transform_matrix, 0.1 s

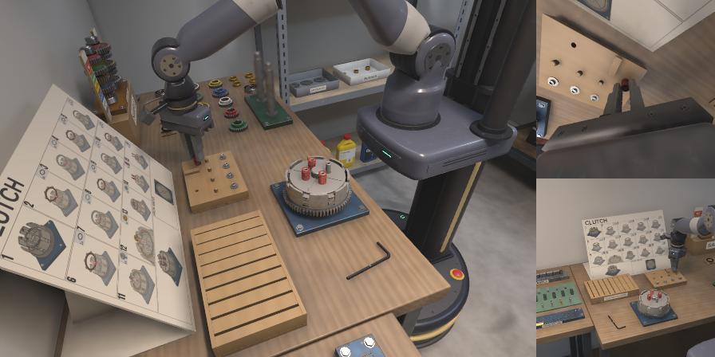R 635 -25 933, 1 0 -100, 71 -71 1, 15. Base. Camera 635 631 1344, -20 -75 -63, -95 31 -8
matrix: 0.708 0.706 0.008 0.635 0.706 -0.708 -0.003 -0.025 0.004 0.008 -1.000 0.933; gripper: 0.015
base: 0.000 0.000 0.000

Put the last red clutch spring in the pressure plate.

matrix: 0.708 0.706 0.009 0.636 0.706 -0.708 -0.003 -0.025 0.004 0.008 -1.000 0.944; gripper: 0.000
